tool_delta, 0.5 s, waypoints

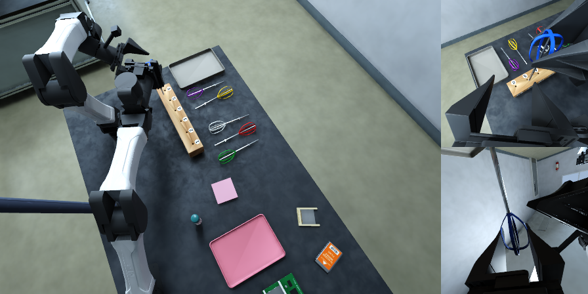R -239 616 550, 8 2 100, -100 -2 8, 44. L -287 639 593, 79 61 0, -16 21 -97, 75. Camera 851, -2 92 39, 100 2 0

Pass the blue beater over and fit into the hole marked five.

R501499500500501500490 L486481490509496496499
